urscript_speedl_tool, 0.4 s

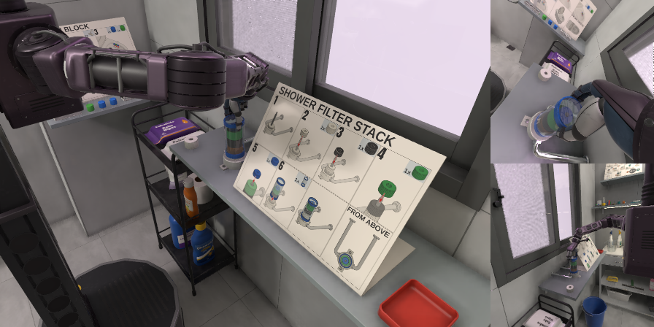R -33 447 827, 0 100 -1, -36 1 93, 51, tips 12 8 104, 20 72 106, 5 72 105, -8 35 47, -18 35 43. Base. Camera 587, 0 58 81, 100 1 0

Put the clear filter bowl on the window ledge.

speedl(in_tool([-0.003, 0.001, -0.010, -0.03, -0.01, -0.91]), a=5)
rq_move(140)
set_thumb([0.000, 0.000, 0.000])
set_index([0.000, 0.000, 0.000])
set_middle([0.000, 0.000, 0.000])
set_ring([0.000, 0.000, 0.000])
set_little([0.000, 0.000, 0.000])
set_base([0.000, 0.000, 0.000])
